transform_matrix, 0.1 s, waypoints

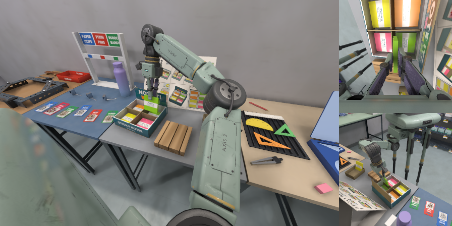R 564 403 150, -24 -6 -97, 96 16 -24, 10. Base. Camera 225 50 443, 62 45 -64, 58 -81 0
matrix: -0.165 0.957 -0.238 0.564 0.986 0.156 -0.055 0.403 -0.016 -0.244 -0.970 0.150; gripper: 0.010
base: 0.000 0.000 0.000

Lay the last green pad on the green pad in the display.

matrix: -0.194 0.951 -0.240 0.564 0.981 0.189 -0.047 0.406 0.000 -0.245 -0.970 0.150; gripper: 0.007
